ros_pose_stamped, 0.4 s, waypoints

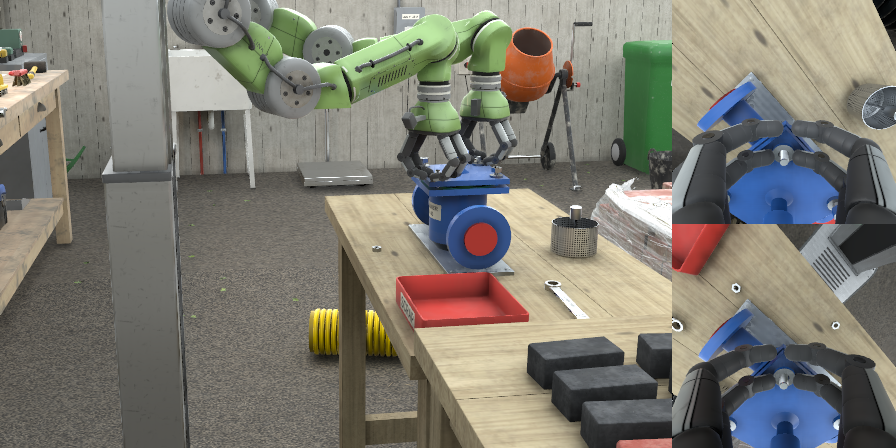R 405 -63 955, 0 0 -100, -70 71 0, 7, tips 18 -14 129, 18 9 128, -18 17 130, -18 -17 131. L 543 73 955, 0 0 -100, 74 -67 0, 7, tips 18 15 129, 18 -9 128, -18 -17 131, -18 17 131. Base. Camera 1 -1634 1315, 14 95 -26, 99 -14 -1
right_pose: {position: {x: 0.4054, y: -0.0631, z: 0.9547}, orientation: {x: -0.381, y: 0.925, z: 0.000, w: 0.003}}
right_gripper: {position: 0.0068}
right_thumb: {thumb_x: 0.0183, thumb_y: -0.0141, thumb_z: 0.1286}
right_index: {index_x: 0.0184, index_y: 0.0087, index_z: 0.1276}
right_middle: {middle_x: -0.0184, middle_y: 0.0169, middle_z: 0.1305}
right_ring: {ring_x: -0.0184, ring_y: -0.0172, ring_z: 0.1307}
left_pose: {position: {x: 0.5429, y: 0.0734, z: 0.9548}, orientation: {x: -0.914, y: -0.406, z: 0.000, w: 0.000}}
left_gripper: {position: 0.0073}
left_thumb: {thumb_x: 0.0184, thumb_y: 0.0145, thumb_z: 0.1288}
left_index: {index_x: 0.0184, index_y: -0.0088, index_z: 0.1276}
left_middle: {middle_x: -0.0184, middle_y: -0.0174, middle_z: 0.1305}
left_ring: {ring_x: -0.0184, ring_y: 0.0172, ring_z: 0.1306}
base: {forward: 0.0000, left: 0.0000, turn_left: 0.000}

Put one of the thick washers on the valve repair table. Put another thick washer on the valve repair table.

right_pose: {position: {x: 0.4092, y: -0.0708, z: 0.9787}, orientation: {x: -0.391, y: 0.920, z: 0.001, w: 0.002}}
right_gripper: {position: 0.0000}
right_thumb: {thumb_x: 0.0183, thumb_y: -0.0097, thumb_z: 0.1276}
right_index: {index_x: 0.0184, index_y: 0.0035, index_z: 0.1255}
right_middle: {middle_x: -0.0184, middle_y: 0.0036, middle_z: 0.1249}
right_ring: {ring_x: -0.0184, ring_y: -0.0036, ring_z: 0.1248}
left_pose: {position: {x: 0.5351, y: 0.0744, z: 0.9858}, orientation: {x: -0.909, y: -0.416, z: 0.001, w: 0.001}}
left_gripper: {position: 0.0000}
left_thumb: {thumb_x: 0.0184, thumb_y: 0.0099, thumb_z: 0.1269}
left_index: {index_x: 0.0184, index_y: -0.0027, index_z: 0.1256}
left_middle: {middle_x: -0.0184, middle_y: -0.0045, middle_z: 0.1249}
left_ring: {ring_x: -0.0184, ring_y: 0.0037, ring_z: 0.1246}
base: {forward: -0.0002, left: 0.0001, turn_left: 0.000}
